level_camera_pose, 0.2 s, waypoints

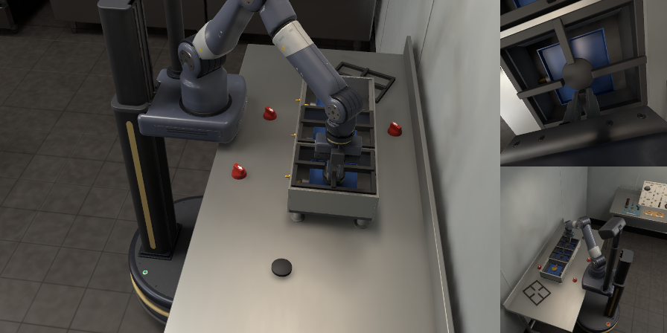R 212 964 1025, 0 100 1, 99 0 -14, 12. Base. Camera 1095, 0 67 74, 100 0 0
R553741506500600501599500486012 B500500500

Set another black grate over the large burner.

R553742506500600501599500485024
